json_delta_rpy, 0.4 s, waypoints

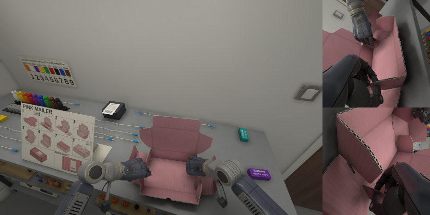R 501 -105 886, 60 -18 -78, 2 98 -21, 0, tips 17 37 107, 19 51 107, 7 45 63, -10 43 56, -22 42 51. L 416 133 913, 35 -10 -93, -28 94 -21, 0, tips 18 -37 106, 19 -51 108, 6 -44 74, -10 -40 66, -21 -39 59. Base. Head 7 38. Camera 117 11 1534, 78 10 -61, 13 -99 0

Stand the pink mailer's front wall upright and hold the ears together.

{"right": {"position": {"x": 0.3, "y": -1.7, "z": -4.2}, "rotation": {"roll": -0.8, "pitch": 0.5, "yaw": 0.1}, "thumb": {"thumb_x": -0.8, "thumb_y": 22.9, "thumb_z": -15.0}, "index": {"index_x": 5.0, "index_y": -22.1, "index_z": -21.1}, "middle": {"middle_x": 0.0, "middle_y": 0.1, "middle_z": 0.0}, "ring": {"ring_x": -0.5, "ring_y": -0.5, "ring_z": 0.6}, "little": {"little_x": 0.4, "little_y": 0.0, "little_z": -0.1}}, "left": {"position": {"x": 19.2, "y": -2.1, "z": -9.2}, "rotation": {"roll": -3.1, "pitch": 9.4, "yaw": -2.2}, "thumb": {"thumb_x": 3.0, "thumb_y": -22.9, "thumb_z": -16.4}, "index": {"index_x": 4.9, "index_y": 21.8, "index_z": -18.8}, "middle": {"middle_x": 0.0, "middle_y": -0.2, "middle_z": -4.1}, "ring": {"ring_x": 0.1, "ring_y": 0.0, "ring_z": -5.4}, "little": {"little_x": 1.1, "little_y": -1.0, "little_z": -4.5}}, "base": {"forward": 0.1, "left": 0.0, "turn_left": 0.0}}
